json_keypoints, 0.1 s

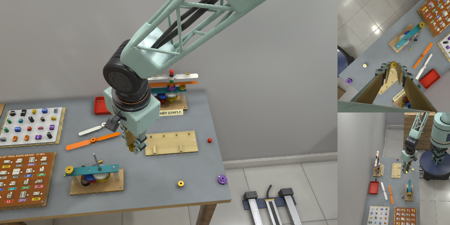R 417 -761 169, 1 -12 -99, 18 -98 12, 24. Base. Camera 600 -331 879, -37 -51 -78, -81 58 1
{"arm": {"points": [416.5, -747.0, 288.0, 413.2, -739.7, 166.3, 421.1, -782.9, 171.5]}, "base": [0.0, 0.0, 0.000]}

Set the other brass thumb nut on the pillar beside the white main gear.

{"arm": {"points": [458.4, -748.7, 285.9, 460.0, -753.4, 165.6, 465.3, -772.9, 168.1]}}
